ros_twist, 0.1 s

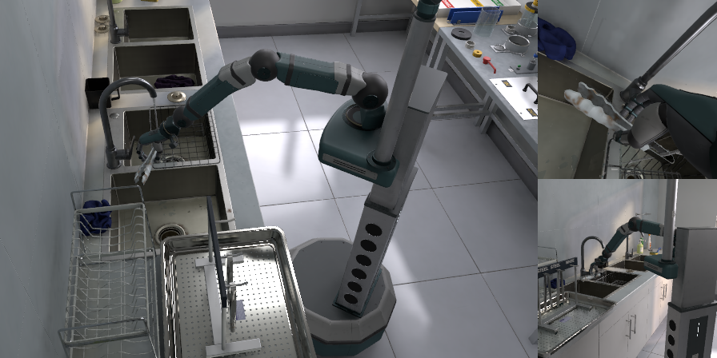R 731 301 60, 6 10 -99, 95 30 8, 26, tips 15 25 125, 24 68 125, 6 65 126. Base. Camera -214 1374 1376, 28 -65 -71, -89 -45 7

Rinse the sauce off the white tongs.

twist: {linear: {x: 0.014, y: 0.014, z: -0.005}, angular: {x: 0.08, y: -0.28, z: 0.02}}
gripper: {position: 0.011}
thumb: {thumb_x: 0.000, thumb_y: 0.000, thumb_z: 0.000}
index: {index_x: 0.000, index_y: 0.000, index_z: 0.000}
middle: {middle_x: 0.000, middle_y: 0.000, middle_z: 0.000}
cmd_vel: {linear: {x: 0.000, y: 0.000}, angular: {z: 0.00}}
